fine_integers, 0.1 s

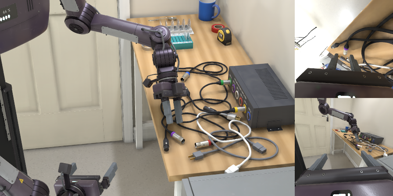R 411 -43 110, -34 93 -15, 91 36 22, 110. L 425 329 58, 52 -44 -73, 22 90 -38, 36. Camera 1126 -755 992, -50 67 -55, 80 60 0
41110,-4299,11036,-8812,-16149,-10506,11000,42490,32946,5797,1287,24805,-5914,3636

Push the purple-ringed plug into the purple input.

41120,-4302,11034,-8802,-16152,-10517,11000,43552,32238,3791,1312,24771,-5841,2336
